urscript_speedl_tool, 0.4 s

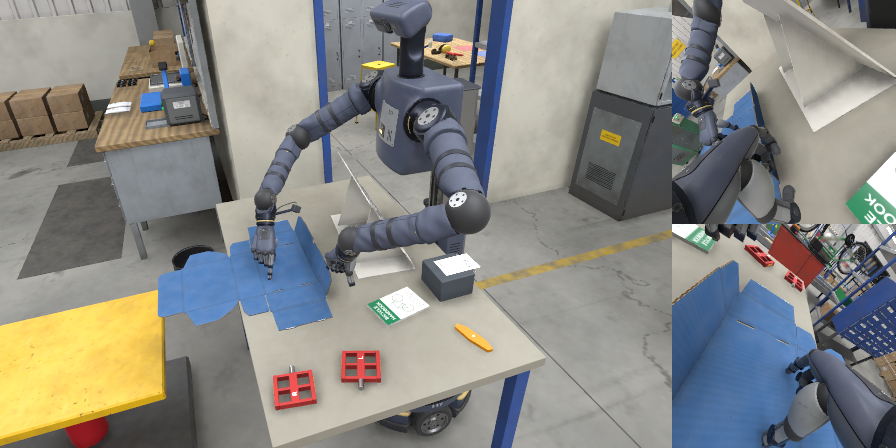R -252 884 1222, -1 100 0, -1 0 -100, 60, tips 13 -4 125, 13 96 126, 6 45 63, -10 43 56, -22 42 51. L -8 827 1072, -1 100 -1, 31 -1 -95, 30, tips 16 -16 107, 16 -78 107, 6 -43 74, -10 -41 66, -21 -39 59. Base. Camera 1720, -2 51 86, 100 5 0

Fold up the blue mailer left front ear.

speedl(in_tool([0.000, 0.000, 0.000, 0.00, 0.00, 0.00]), a=5) # right
rq_move(136) # right
set_thumb([0.000, 0.000, 0.000]) # right
set_index([0.000, 0.000, 0.000]) # right
set_middle([0.000, 0.000, 0.000]) # right
set_ring([0.000, 0.000, 0.000]) # right
set_little([0.000, 0.000, 0.000]) # right
speedl(in_tool([-0.085, 0.011, 0.081, 0.02, 0.02, -0.06]), a=5) # left
rq_move(175) # left
set_thumb([0.000, 0.000, 0.000]) # left
set_index([0.000, 0.000, 0.000]) # left
set_middle([0.000, 0.000, 0.000]) # left
set_ring([0.000, 0.000, 0.000]) # left
set_little([0.000, 0.000, 0.000]) # left
set_base([0.000, 0.000, 0.000])
